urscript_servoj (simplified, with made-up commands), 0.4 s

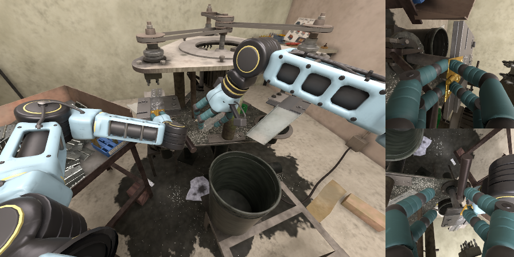R joints 111 -3 -91 67 114 -70 -71, 473 179 298, 9 44 -89, -78 59 21, 39, tips 19 -28 131, 19 28 131, -19 28 131, -19 -28 131. L joints 95 66 -111 125 -159 107 114, 495 412 192, 51 77 -38, 21 32 93, 0, tips 18 5 129, 19 -7 131, -19 -7 131, -19 6 130. Torso joints 521. Base. Head 29 40. Camera 128 43 575, 67 36 -65, 48 -88 0
right: servoj([1.9370, -0.0468, -1.5838, 1.1647, 1.9859, -1.2199, -1.2333])
right: rq_move(165)
right: set_thumb([0.019, -0.028, 0.131])
right: set_index([0.019, 0.028, 0.131])
right: set_middle([-0.019, 0.028, 0.131])
right: set_ring([-0.019, -0.028, 0.131])
left: servoj([1.6654, 1.1558, -1.9414, 2.1753, -2.7669, 1.8697, 1.9958])
left: rq_move(255)
left: set_thumb([0.018, 0.005, 0.129])
left: set_index([0.019, -0.007, 0.131])
left: set_middle([-0.019, -0.007, 0.131])
left: set_ring([-0.019, 0.006, 0.130])
set_torso([0.521])
set_base([0.000, 0.000, 0.0000])
set_head([0.4991, 0.7014])

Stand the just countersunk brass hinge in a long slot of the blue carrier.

right: servoj([1.9377, -0.0458, -1.5837, 1.1669, 1.9857, -1.2195, -1.2320])
right: rq_move(164)
left: servoj([1.7893, 1.2692, -1.8369, 2.3220, -2.6218, 1.9243, 1.8000])
left: set_thumb([0.018, -0.011, 0.120])
left: set_index([0.019, 0.023, 0.112])
left: set_middle([-0.019, 0.022, 0.112])
left: set_ring([-0.019, -0.020, 0.113])
set_base([0.000, 0.000, -0.0002])
set_head([0.4999, 0.7024])
